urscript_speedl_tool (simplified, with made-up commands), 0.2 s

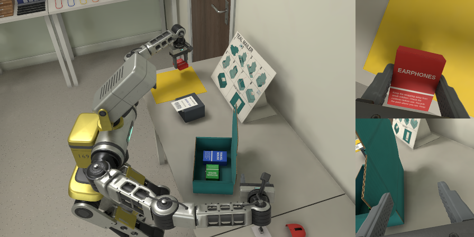R 212 1009 774, 8 37 92, 100 0 -9, 66. L -49 1108 1676, 1 100 0, -85 1 -52, 57. Base. Camera 1187, -4 67 74, 100 6 0

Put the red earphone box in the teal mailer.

right: speedl(in_tool([0.000, 0.000, 0.000, 0.00, 0.00, 0.00]), a=5)
right: rq_move(103)
left: speedl(in_tool([0.140, 0.043, -0.136, -0.02, 0.00, 0.09]), a=5)
left: rq_move(126)
set_base([0.000, 0.000, 0.00])
